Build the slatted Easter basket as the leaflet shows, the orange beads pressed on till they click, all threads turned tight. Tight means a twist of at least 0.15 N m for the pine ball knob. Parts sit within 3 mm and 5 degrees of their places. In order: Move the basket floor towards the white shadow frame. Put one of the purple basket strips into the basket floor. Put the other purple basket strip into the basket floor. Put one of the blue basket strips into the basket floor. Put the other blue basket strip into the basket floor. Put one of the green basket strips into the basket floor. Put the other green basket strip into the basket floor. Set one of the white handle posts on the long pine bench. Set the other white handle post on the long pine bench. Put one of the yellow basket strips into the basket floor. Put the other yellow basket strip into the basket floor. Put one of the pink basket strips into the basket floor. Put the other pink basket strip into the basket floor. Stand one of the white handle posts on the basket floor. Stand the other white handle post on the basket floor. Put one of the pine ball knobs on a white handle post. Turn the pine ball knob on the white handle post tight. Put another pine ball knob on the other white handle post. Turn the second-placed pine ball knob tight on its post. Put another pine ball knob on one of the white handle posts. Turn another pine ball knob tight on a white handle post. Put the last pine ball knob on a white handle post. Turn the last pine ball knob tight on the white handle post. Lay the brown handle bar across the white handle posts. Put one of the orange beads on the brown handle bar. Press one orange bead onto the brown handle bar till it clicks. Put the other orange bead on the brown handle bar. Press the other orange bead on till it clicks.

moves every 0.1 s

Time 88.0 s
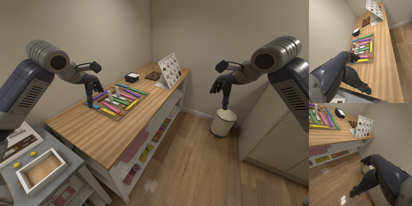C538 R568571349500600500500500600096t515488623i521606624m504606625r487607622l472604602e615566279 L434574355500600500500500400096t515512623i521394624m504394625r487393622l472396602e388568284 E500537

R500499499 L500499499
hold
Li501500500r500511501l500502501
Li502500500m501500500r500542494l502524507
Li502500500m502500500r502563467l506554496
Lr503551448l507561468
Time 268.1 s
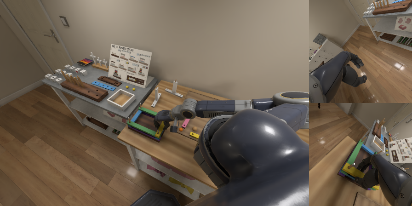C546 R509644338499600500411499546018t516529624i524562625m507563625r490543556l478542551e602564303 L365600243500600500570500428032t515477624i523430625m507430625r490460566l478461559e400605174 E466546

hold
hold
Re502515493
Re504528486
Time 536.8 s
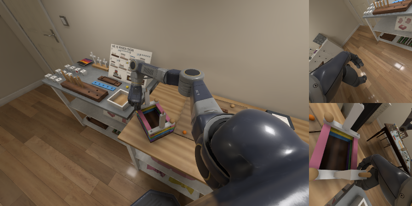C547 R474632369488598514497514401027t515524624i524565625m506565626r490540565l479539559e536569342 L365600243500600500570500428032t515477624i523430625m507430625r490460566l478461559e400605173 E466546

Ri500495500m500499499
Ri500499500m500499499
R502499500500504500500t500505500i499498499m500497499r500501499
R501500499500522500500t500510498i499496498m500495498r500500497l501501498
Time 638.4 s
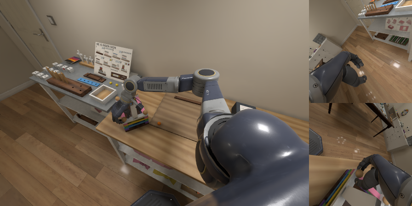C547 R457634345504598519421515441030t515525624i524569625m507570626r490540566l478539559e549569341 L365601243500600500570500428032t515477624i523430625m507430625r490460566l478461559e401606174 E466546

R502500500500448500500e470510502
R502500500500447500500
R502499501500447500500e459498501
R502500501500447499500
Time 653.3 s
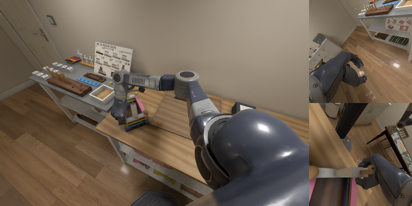C547 R457634346490598516488514402022t514529624i524565625m507565625r490541561l479540555e533571342 L365601243500600500570500428032t515477624i523430625m507430625r490460566l478461559e401606173 E466546

R501499499500532500500m499492497l500500498
R501499499500532500500t503514496r500501497l500500498
R501499500500532501500e522498499
R501499500500532501500r500501498l500501498
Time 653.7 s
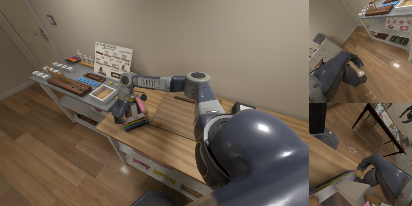C547 R457634345498598518443514419022t514529624i524565625m506565625r490541558l479540553e544571341 L365601243500600500570500428032t515477624i523430625m507430625r490460566l478461559e401606173 E466546

R501499500501530501500
R501499500501519500500
R501499500500506500500r499501499l500501499
hold
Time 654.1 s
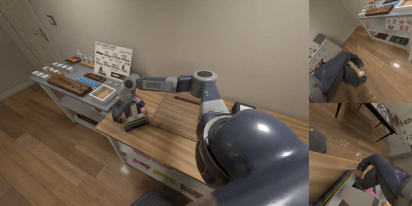C546 R457634346503598519422514439022t514529624i524565625m506565625r490541557l478541552e548570341 L365601243500600500570500428032t515477624i523430625m507430625r490460566l478461559e401606174 E466546

hold
Rt504518495i499491497m500490496r500501500
R502499500500502500500t505528489i498486495m500485493
R501499500500512500500t505532487i497483494m499483492e505492500
R501499499501523500500t505532487m499482492
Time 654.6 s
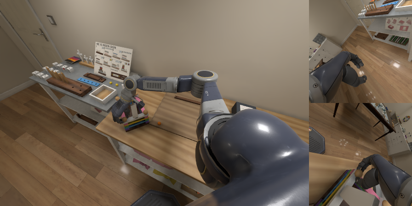C547 R457634346504598518420514441021t514529623i524565625m507564625r490543556l478542551e549569341 L365601243500600500570500428032t515477624i523430625m507430625r490460566l478461559e401606174 E466546

R501499499501527500500i497483494
R501499500500528501500e505485500
R501499500500528501500t507532486
R501499500501528500500
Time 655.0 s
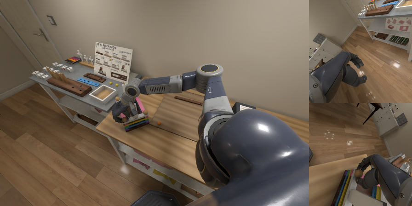C547 R457634346511598515404514478020t513530624i524565625m507564625r490543556l478542551e552562341 L365602243500600500570500428032t515477624i523430625m507430625r490460566l478461559e401606174 E466546

R501499500501528500500
R501499500500528500500e491485501
R501499500500529500500
R501499501500527500500
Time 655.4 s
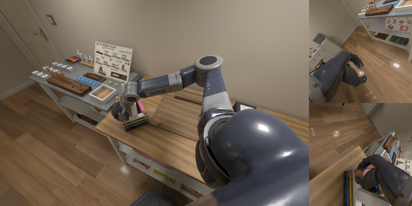C547 R457633346517598509404514524020t513530624i524565625m507565625r490543556l478542551e548555341 L365600243500600500570500429032t515477624i523430625m507430625r490460566l478461559e401606174 E466546

R501499501500517500500
hold
hold
R501499500
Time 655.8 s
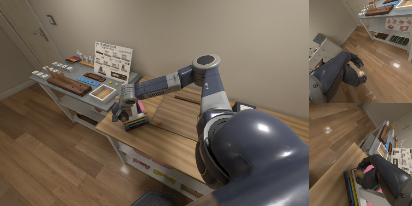C546 R457633346518598507409514538020t513530624i524565625m507565625r490543556l478542551e546555342 L365601243500600500570500428032t515477624i523430625m507430625r490460566l478461559e401606174 E466546

hold
R501499500500503500500
R501499500500511500500t508532486r500500499
R501499500500517500500
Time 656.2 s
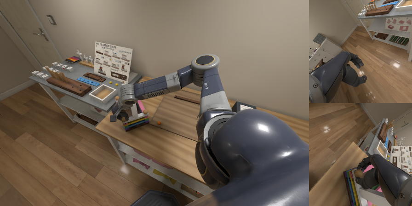C546 R457633346519598505412515544020t513530624i524565625m507565625r490543556l478542551e545555342 L365601243500600500570500428032t515477624i523430625m507430625r490460566l478461559e401606174 E466546

R501499501501520500500e490499502
R502499501501517500500 Le502498499
R502499500500509500500t512532486m498481491
R502499499500503500500
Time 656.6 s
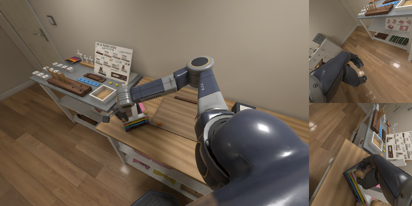C547 R457634346519598501423514562020t510530623i524564625m507565625r490543556l478542551e542557342 L365602243500600500570500428032t515477624i523430625m507430625r490460566l478461559e401606173 E466546

Rt514532486
hold
R502498499500501500500
R502499499500502500500
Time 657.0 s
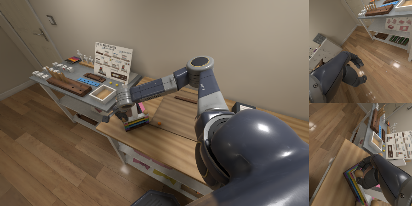C547 R457634346519598502423514563019t511530623i524564625m505564625r490543556l478542551e542557342 L365601243500600500570500428032t515477624i523430625m507430625r490460566l478461559e401606173 E466546

R502499499500509500500t515532486m500482492e491497500
R502499500500519500500
R501499500500516500500
R501499499500507500500
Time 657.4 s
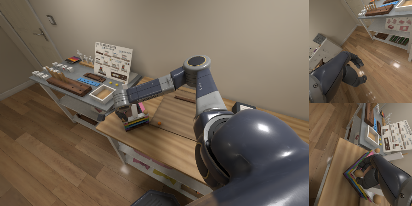C547 R457634346519598498436514575019t512530623i525564625m505564625r490543556l478542551e539556342 L365601243500600500570500428032t515477624i523430625m507430625r490460566l478461559e401606173 E466546

hold
hold
Rt510521493i498490497m500489495
Rt502504499i500498499m500498499
Rt500499500i500501500m500501500
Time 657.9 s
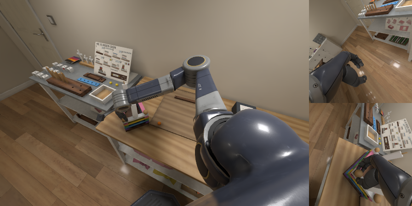C547 R457634346519598498436514576021t511529624i525565625m505566625r490543556l478542551e539556342 L365601243500600500570500428032t515477624i523430625m507430625r490460566l478461559e401606173 E466546

Rt500498500i500503500m500502500
Rt501497500i499503500m500503500
Rt501497500i500503500
Ri500502500m500502500
Rt501498500i500501500m500501500r500499502l500499501
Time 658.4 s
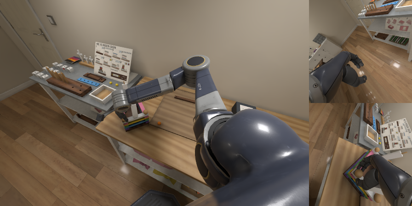C547 R457634346519598498437514576029t512526624i525569625m505569625r490543556l478542551e538556342 L365601243500600500570500428032t515477624i523430625m507430625r490460566l478461559e401606173 E466546

Rt502499501i499499501r500498506l501497503
Rt502499501m501500500r500498506l501498505
Rt502500500i499500500r500498504
Rt502500500r500500504l500500502
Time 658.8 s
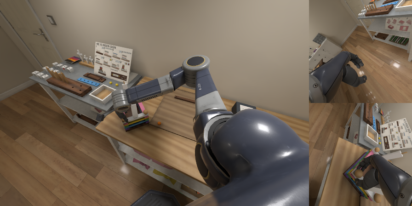C547 R457634346519598498437514576030t514524624i524568626m506569625r490540562l479539555e538556342 L365601243500600500570500428032t515477624i523430625m507430625r490460566l478461559e401606173 E466546

Rl500500503
Rr500501503
Rr500500502l500500503
Rt500505500i500496500m500495500
